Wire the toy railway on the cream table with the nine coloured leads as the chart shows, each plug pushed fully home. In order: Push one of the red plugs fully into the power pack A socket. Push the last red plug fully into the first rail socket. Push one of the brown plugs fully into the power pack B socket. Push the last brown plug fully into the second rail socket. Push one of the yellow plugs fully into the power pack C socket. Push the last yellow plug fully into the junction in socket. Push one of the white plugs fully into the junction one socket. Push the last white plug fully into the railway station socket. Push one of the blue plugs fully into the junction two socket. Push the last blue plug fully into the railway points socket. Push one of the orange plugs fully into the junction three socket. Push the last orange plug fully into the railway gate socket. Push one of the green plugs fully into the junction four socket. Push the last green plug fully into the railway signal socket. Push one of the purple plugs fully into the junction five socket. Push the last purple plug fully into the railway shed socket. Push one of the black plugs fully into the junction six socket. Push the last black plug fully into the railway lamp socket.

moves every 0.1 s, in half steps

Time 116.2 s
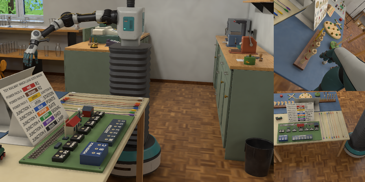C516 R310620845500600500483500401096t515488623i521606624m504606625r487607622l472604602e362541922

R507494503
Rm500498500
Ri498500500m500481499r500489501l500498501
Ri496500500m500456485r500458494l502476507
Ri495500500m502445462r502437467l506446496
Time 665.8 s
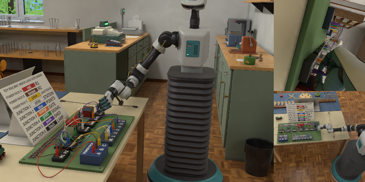C516 R445658694419544462542500409000t517535605i518556608m507545563r490543556l478542551e502631806

R499520504
hold
hold
R499504502t504512494i503487492
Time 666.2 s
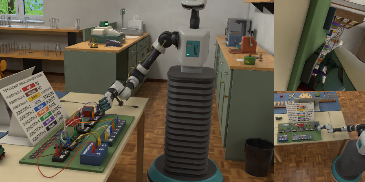C516 R445659693419544462542499409000t517535605i518556608m507545563r490543556l478542551e503631806

R500494500504502500500t501504499i501495498
R503492499504502500500t500499500i500501500
Rt500496501i500503500
R502494501t499495501i499505500
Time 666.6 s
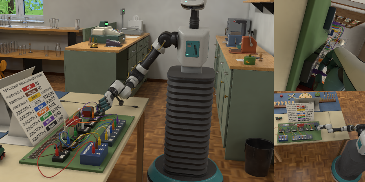C516 R445658693419546464541501409002t517534606i518557608m507545563r490543556l478542551e502631806

R504492501t500493500i499510499m500499505r500498503l500499504
R521484508t500496500i499507500m500499506r500499503l500499503
R540474518t501499500m500500506r500498506l501498506
R551462524m499500506r500499503l501499503
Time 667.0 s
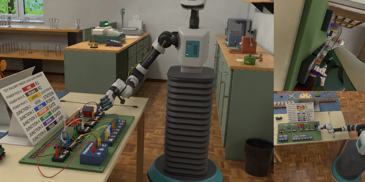C516 R449656695418545464541501409012t517528606i517566608m507544568r490542560l478540555e502631809

R549452523i500499500m499500505l500500503
R540428518m500500504r500500502l500500502
R528408511501502498500m500500502l501499502
R522398504499504491500r500500502l501499502
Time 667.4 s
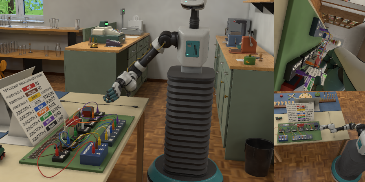C516 R456645699418545464541501409011t517528607i517566608m506544573r490541563l478540558e497625815

R522404500499508480500r500500502
R520434497501512470500
R516466493500516466500r500500502
R513484490501516464500r500499501
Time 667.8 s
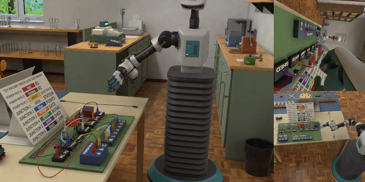C516 R460630699424557469535495406011t517529607i517565608m506544574r490541565l479539559e487615813

R511488489499516463500
R510488491499516463500
R509490493500516461500
R510488491500516461500
